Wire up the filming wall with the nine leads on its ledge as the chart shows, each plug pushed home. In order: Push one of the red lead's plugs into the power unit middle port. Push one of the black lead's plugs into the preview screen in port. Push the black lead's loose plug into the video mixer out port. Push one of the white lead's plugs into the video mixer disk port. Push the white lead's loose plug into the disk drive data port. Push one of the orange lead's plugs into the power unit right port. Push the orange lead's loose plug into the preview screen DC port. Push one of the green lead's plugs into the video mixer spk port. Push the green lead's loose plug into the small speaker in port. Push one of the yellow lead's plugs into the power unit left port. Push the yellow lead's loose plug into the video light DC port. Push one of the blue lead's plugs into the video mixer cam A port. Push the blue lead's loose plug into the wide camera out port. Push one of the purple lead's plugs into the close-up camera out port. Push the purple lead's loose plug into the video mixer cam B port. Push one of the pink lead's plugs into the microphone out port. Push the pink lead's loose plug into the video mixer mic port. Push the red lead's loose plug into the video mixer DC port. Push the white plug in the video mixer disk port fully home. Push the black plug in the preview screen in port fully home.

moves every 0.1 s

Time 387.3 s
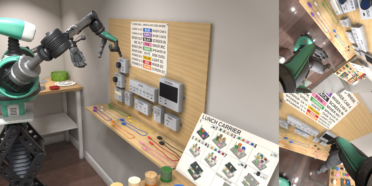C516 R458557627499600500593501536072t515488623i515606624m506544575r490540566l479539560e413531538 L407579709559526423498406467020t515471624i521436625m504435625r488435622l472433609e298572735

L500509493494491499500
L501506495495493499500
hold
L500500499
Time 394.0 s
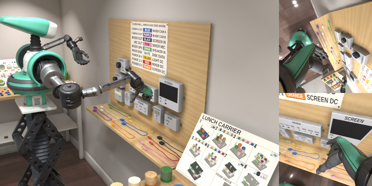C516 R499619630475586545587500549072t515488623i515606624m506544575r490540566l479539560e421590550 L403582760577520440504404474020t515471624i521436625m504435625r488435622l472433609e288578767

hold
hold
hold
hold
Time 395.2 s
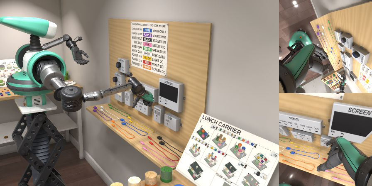C516 R501627631474585546587500549062t515495625i515599625m506544575r490540566l479539560e422595552 L402581760578520440504404473020t515471624i521436625m504435625r488435622l472433609e288578767

R510550506t500510495i500489492
R509550505t500510489i500488485
R509550505t501512483i501489486
R509550506t501509486i501490491
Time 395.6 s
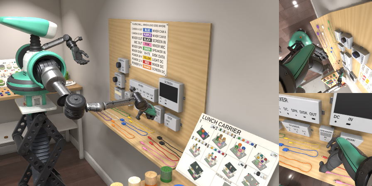C516 R505648633474585546587500549038t516510617i516580613m506544575r490540566l479539560e423607560 L402581760578520440505404473020t515471624i521436625m504435625r488435622l472433609e288578767

R508548506t500511492i501490497
R507544505t500511498i501489500
R506540503t501512500i501495500
R505535502t501508500i500495500
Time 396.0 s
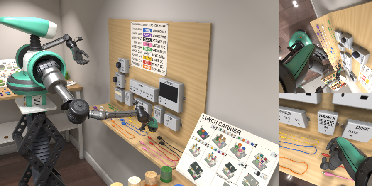C516 R508670636474585546587500549015t517525607i517567608m506544574r490540566l479539560e424616569 L402582760578520440505404473020t515471624i521436625m504435625r488435622l472433609e288578767

R504530502t500500499i501495498m500500499r500501499l500500499
R503525502t500495500i500498500m500499500r500501500l501500500
R502515501t501500500m500500501
Rt501503500m500500501
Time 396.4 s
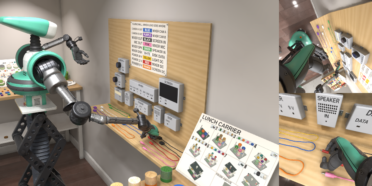C516 R509681637474585546587500549013t517525607i518564608m506543574r490541566l479539560e425620575 L402582760578520440505404473020t515471624i521436625m504435625r488435622l472433609e288578767

R500500500t500504500
Rt500507497i501492496m500500498r500500498l500500499
R501500500t500501500i500499500m500500499r500499500l499500500
R506504501500500501500
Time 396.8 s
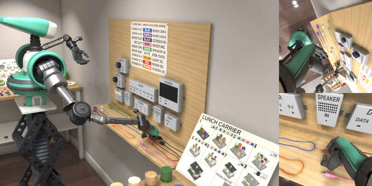C516 R509681637475585546587500549005t518532605i518561606m506543573r490541565l479539559e425620576 L402581760578520440504404473020t515471624i521436625m504435625r488435622l472433609e288578767

R511508503m500500501r500500501
R511510504l501500500
R508510503
R504509502
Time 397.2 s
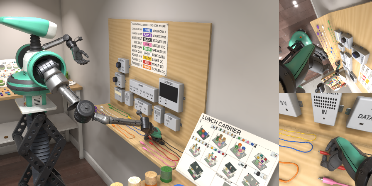C516 R514685638474585546587500549009t518530606i518564608m506543574r490540566l479539560e429620583 L402582760578520440505404473020t515471624i521436625m504435625r488435622l472433609e288578767

R501508501
Ri500501500
R499506499499500501500
Rt499500501
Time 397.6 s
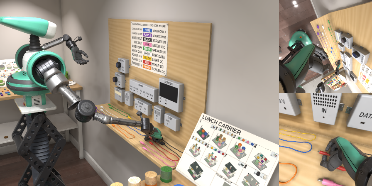C516 R514686639474585546587500549008t519530606i518563607m506543574r490540566l479539560e430620584 L402581760578520440504404473020t515471624i521436625m504435625r488435622l472433609e288578767

R499505500t498500501
Ri499502501
hold
R499501500t498499501i499502502r499500500
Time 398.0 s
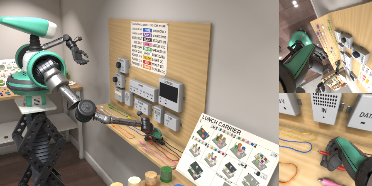C516 R514686639474585546587501549008t518530606i518564607m506543574r490540566l479539560e430620584 L402581760578520440504404473020t515471624i521436625m504435625r488435622l472433609e288578767

R499495500
R500493500t498499501
R500494500t500499500
Rt501500500i500499499
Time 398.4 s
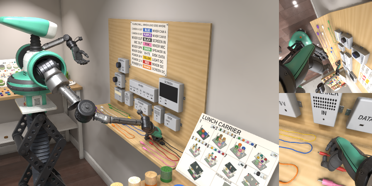C516 R514684639473585545587501549010t516530607i517565609m506543574r490540566l479539560e429620583 L402582760578520440505404473020t515471624i521436625m504435625r488435622l472433609e288578767

hold
hold
R500500500500498500500
R500501500500495500500
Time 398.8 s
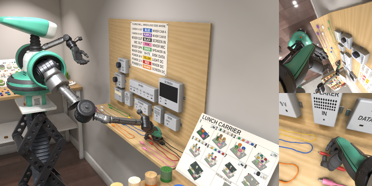C516 R514684639473585545587501549010t517529607i517565608m506543574r490540566l479539560e429620583 L402581760578520440504404473020t515471624i521436625m504435625r488435622l472433609e288578767

R500500501501493500500
R500500501501492500500
R500500501500492500500
R500500501500492500500
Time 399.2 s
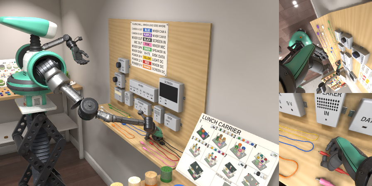C516 R514684639469585543581500558009t517530607i517565608m506543574r490540566l479539560e433618588 L402581760578520440504404473020t515471624i521436625m504435625r488435622l472433609e288578767

R500500501500492500500
R500500501500492500500
R500501501500492500500
R500501501500492500500
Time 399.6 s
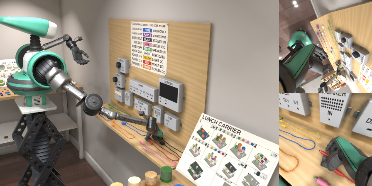C516 R513684639463585539573500568009t517530607i517565608m506543574r490540566l479539560e438614595 L402581760578520440504404473020t515471624i521436625m504435625r488435622l472433609e288578767

R500502501500494500500
R499503501
Re506491510
hold
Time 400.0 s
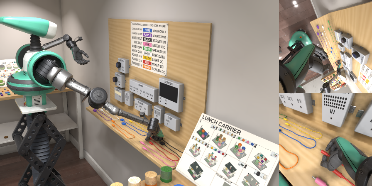C516 R513685639461585537569500572009t518530607i517565608m506543574r490540566l479539560e443608603 L402582760578520440504404473020t515471624i521436625m504435625r488435622l472433609e288578767

hold
hold
hold
R500501500e502497503
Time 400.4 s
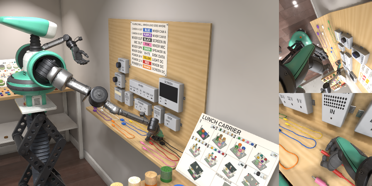C516 R513685639461585537569500572009t518530607i517565608m506543574r490540566l479539560e443607603 L402582760578520440504404473020t515471624i521436625m504435625r488435622l472433609e288578767

R499501500e505493508
R500500500e500501499
Re498503496
hold
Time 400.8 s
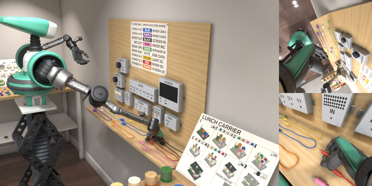C516 R513685639462585537569500572009t518530607i518564608m506543574r490540566l479539560e444607604 L402582760578520440504404473020t515471624i521436625m504435625r488435622l472433609e288578767

Rt499500500
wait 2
R499501501t499502500i500498500
R499502501t500505500i501495500e498504498
hold
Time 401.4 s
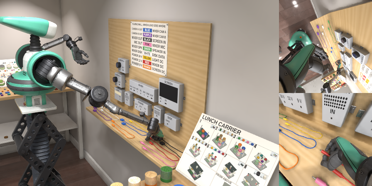C516 R513685640462585537569500572005t518533606i518562608m506543574r490540566l479539560e443607604 L402582760578520440504404473020t515471624i521436625m504435625r488435622l472433609e288578767

R499502500i501495500
Ri500495500
Rt500500498i500497498
Rt501510494i502489493m500500498r500500497l500501498
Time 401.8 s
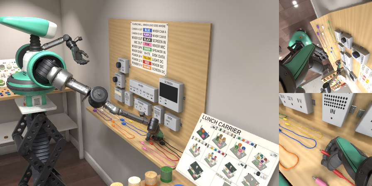C516 R513685640461585537569500572002t518534606i518558607m506543574r490540566l479539559e443608603 L402581760578520440504404473020t515471624i521436625m504435625r488435622l472433609e288578767

R500501499t502519489i504483488m500500497l501500497
R500492498t503522487i505480486m500500497l501500497
R498482497m500500497r500500497l501500498
R496473497t503519489i504481488m500500497l500500498e481516466
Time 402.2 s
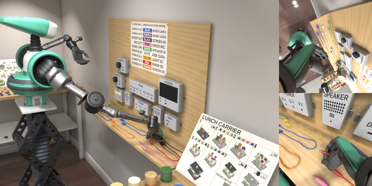C516 R512681639461585536569501572000t517536605i519557607m506543570r490540562l479539556e439613595 L402582760578520440504404473020t515471624i521436625m504435625r488435622l472433609e288578767

R496469498t503521487i505479486m500500497r500500497l500500498e486508474
R497477499i505479485m500500497r500501497l500500498
R498490500t503521486i505479484m500500497l501501498
Rt503520486i505480484m500500497r500501497l501501498
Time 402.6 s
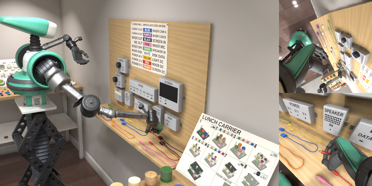C516 R511673638462585537569500572000t517536606i518557608m506543566r490541559l479540553e435615587 L402582760578520440504404473020t515471624i521436625m504435625r488435622l472433609e288578767

Rt503516490i504483488m500500497l500501498
Rt502512493i503487491m500500497r500501497l500501498
R497499504499504501500t501509495i502490493m500501498l500501498
R493499509498509502500
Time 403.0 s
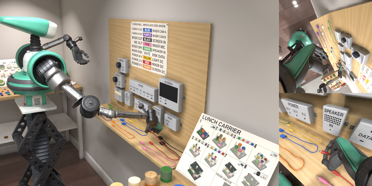C516 R511673640462585537572502569000t517536605i518557608m506544563r490542556l478541551e435615586 L402582760578520440504404473020t515471624i521436625m504435625r488435622l472433609e288578767

R490498513498514503500i502490494m500502499r500502499
R488497515498517503500t502510495m500501500
R487497516498518504500t502512493i503487492
R486497517499519504500t502515491i503485490
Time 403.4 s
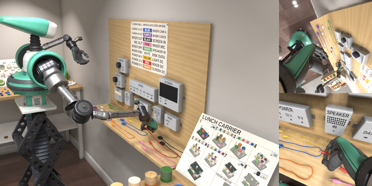C516 R506672646468584543587508549000t517536605i519556608m506545562r490543555l478542550e427619577 L402581760578520440504404473020t515471624i521436625m504435625r488435622l472433609e288578767

R486497517499519504500t503517490i504483488
R486498517499518505500t503519488i504481486
R487498517500518505500t504521486i505479484
R487497518500518505500
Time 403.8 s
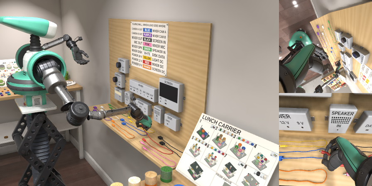C516 R500672653475583549596514524000t517536605i519557608m506545562r490543555l478542550e423619572 L402581760578520440504404473020t515471624i521436625m504435625r488435622l472433609e288578767

R486497518500518505500
R486498517500518505500e494507502
R487498517500519505500e494509505
R487497517501519505500
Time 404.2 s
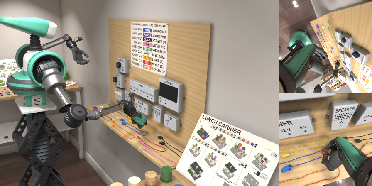C516 R495671660483582555598521498000t517536605i519557608m506545562r490543555l478542550e420622572 L402582760578520440504404473020t515471624i521436625m504435625r488435622l472433609e288578767

R488495517501518505500
R488494516501518505500
R489492516501518505500t503520487i505480485
R489490515502518504500t503518489i504482487
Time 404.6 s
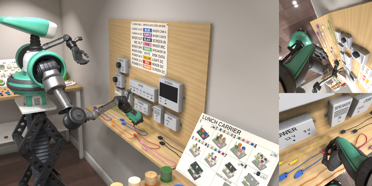C516 R491668666491581559593527476000t517536605i518557608m506545562r490543555l478542550e417628578 L402581760578520440504404473020t515471624i521436625m504435625r488435622l472433609e288578767

R489488515502518504500
R489488515502519504500t503520487i505480485
R490488515502519504500t504521486i505479484
R490488515503518504500
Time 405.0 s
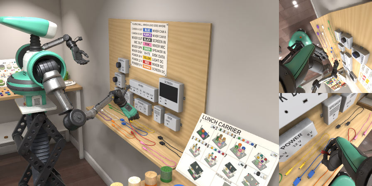C516 R486662673505578562579534450000t517536605i518557608m506545562r490543555l478542550e414633587 L402581760578520440504404473020t515471624i521436625m504435625r488435622l472433609e288578767

R490488515503518504500
R490488515503518504500
R491488516503518503500e500505526
R493490516503517503500t503520487i505480485e501503527
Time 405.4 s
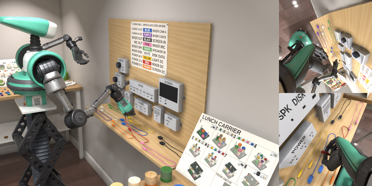C516 R482657680518576562562541433000t517536605i518557608m506545562r490543555l478542550e413637598 L402581760578520440504404473020t515471624i521436625m504435625r488435622l472433609e288578767

R502495518503514503500t503518489i504482487e504501529
R512501520502511502500t502514492i503485490m500500499l500501500e507498530
R520506519501507501500t502509495i503489493r499501499e510495525
R522508515i502489493
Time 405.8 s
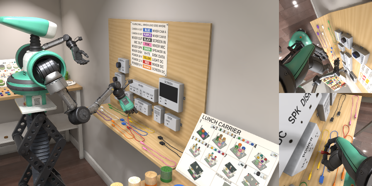C516 R487657687525575561551544426000t517536606i522557608m506545562r490544555l478542550e416636609 L402581760578520440504404473020t515471624i521436625m504435625r488435622l472433609e288578767

R515506509t502513493i499487491
R506502503t504516491i496487491m500500501r500499501
Rt505516490
Rt504511494i500490494m500501500r500500499
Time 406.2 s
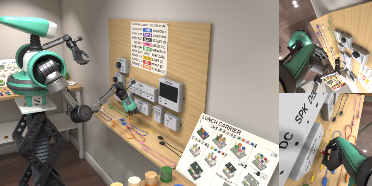C516 R491659689525575561551544426000t517536605i519556607m506545562r490543556l478543550e418635612 L402581760578520440504404473020t515471624i521436625m504435625r488435622l472433609e288578767

Rt503509495i501491495r500501500
hold
Rm500499500
R501500500500499500500
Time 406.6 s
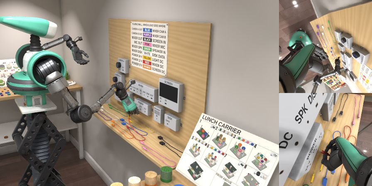C516 R491659689525575561551544426000t518536605i519556607m506546562r490544556l478543550e417635612 L402582760578520440504404473020t515471624i521436625m504435625r488435622l472433609e288578767

R502501501501498500500
R504501502501496499500
R505502502500496499500
R506502502500496499500
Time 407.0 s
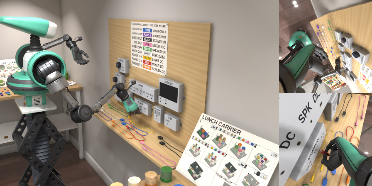C516 R492660690522574563555544429000t518535605i519556607m506545562r490544556l478543550e418634612 L402581760578520440504404473020t515471624i521436625m504435625r488435622l472433609e288578767

R506501503
R506500503
R503499502
Rt502510495m500500501r500499500l500499500
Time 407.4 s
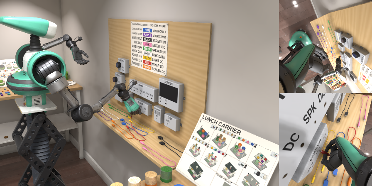C516 R494660691522574564556544430000t518535605i519556607m506545562r490544556l478543550e419634613 L402581760578520440504404473020t515471624i521436625m504435625r488435622l472433609e288578767

Rt502513493i502489493
Rt502515492i503486491
R501499501t503518489i502483487
R501496502t504520487i501480484
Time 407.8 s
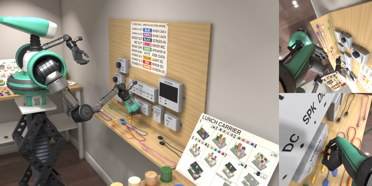C516 R494660691522574564556544430000t517536605i519556608m506545563r490543556l478542550e419634613 L402581760578520440504404473020t515471624i521436625m504435625r488435622l472433609e288578767

R501496501t505521486i504480484
R502495501
R503495501i505480485
R504494501
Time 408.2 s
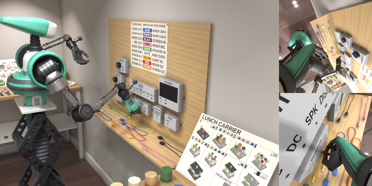C516 R494659691521575563556544430000t517536605i519556608m506545563r490543556l478542550e419633613 L402581760578520440504404473020t515471624i521436625m504435625r488435622l472433609e288578767

R504493501501500500500
R504494503501501500500
R505495504500502500500
R506496505500502500500
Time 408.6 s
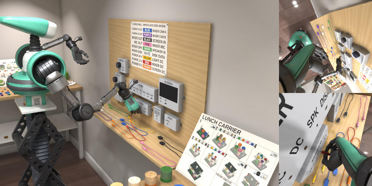C516 R495659691521575563554544429000t517536605i518557608m506545563r490543556l478542550e420633614 L402581760578520440504404473020t515471624i521436625m504435625r488435622l472433609e288578767

R507496505500502500500
R507496505500502500500
R508496506500502500500
R509496506
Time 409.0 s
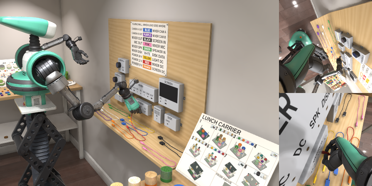C516 R495659692522576562552544427000t516537605i518557608m506545563r490543556l478542550e420632616 L402581759578520440504404473020t515471624i521436625m504435625r488435622l472433609e288578767

R509496506t505520486i505479484
hold
hold
R508497505
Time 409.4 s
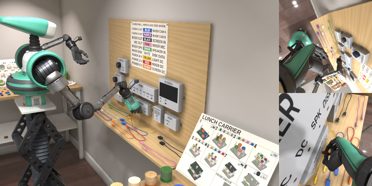C516 R495658692522576562552544427000t515537605i518557608m506545563r490543556l478542550e421632617 L401581759578520440504404473020t515471624i521436625m504435625r488435622l472433609e288578767

hold
R508496506
hold
R509495507
R509494508500500500500
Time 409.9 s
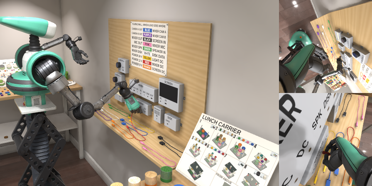C516 R496658692522576561551544427000t514537604i518557608m506545563r490543556l478542550e421632617 L401581759578520440504404473020t515471624i521436625m504435625r488435622l472433609e288578767

R510494508
hold
hold
R501501501
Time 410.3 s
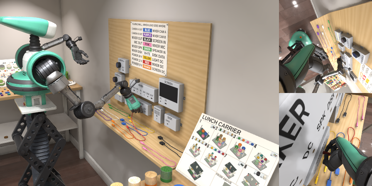C516 R497658693522576561551544426000t514537605i518557608m506545563r490543556l478542550e422631618 L402581760578520440504404473020t515471624i521436625m504435625r488435622l472433609e288578767

hold
hold
hold
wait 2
R501500501501499499500
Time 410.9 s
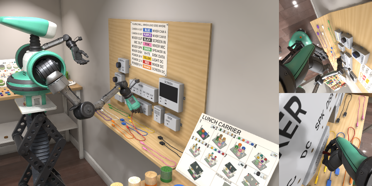C516 R496658692523576561551544426000t515537605i518557608m506545563r490543556l478542550e421632617 L402581760578520440504404473020t515471624i521436625m504435625r488435622l472433609e288578767

R500499500501498499500
R499499499501497499500
hold
R499499499500499499500
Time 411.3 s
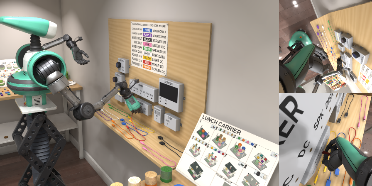C516 R496658692522575563554544428000t516536605i518557608m506545563r490543556l478542550e421632616 L402582760578520440505404473020t515471624i521436625m504435625r488435622l472433609e288578767

hold
hold
Rt502511494i503488493
Rt499500500i500499500
Rt500499500i500501500
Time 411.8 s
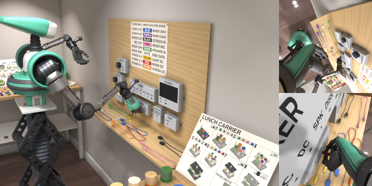C516 R496658692522575563554544429001t516536605i518557609m506545563r490543556l478542550e421632615 L402581760578520440504404473020t515471624i521436625m504435625r488435622l472433609e288578767

R499500500t500498500i500502500
Rt501498499i500502499
Rt500497500i500502499
Rt500492501i499509499m500499504r500499504l501499503
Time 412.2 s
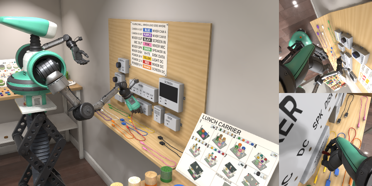C516 R496658692522575563555544429005t516532605i518561608m506545563r490543556l478542551e420632615 L402582760578520440504404473020t515471624i521436625m504435625r488435622l472433609e288578767

Rt500492502i499509499m500499506
Rt501494501i499506500m500500506r500498507l501498506
Rt501498500m500500506l500499503
Rm500500505r500500503
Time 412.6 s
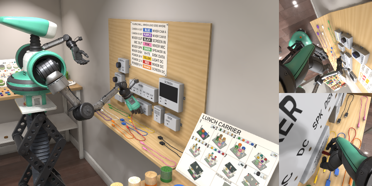C516 R496658692522575563555544429016t517525606i517568608m506544571r490540563l478539556e420632615 L402582760578520440504404473020t515471624i521436625m504435625r488435622l472433609e288578767

Rr500500502l500500502
Rm500500502r500500502
Rr500500502
R497496496500499500500l501500502
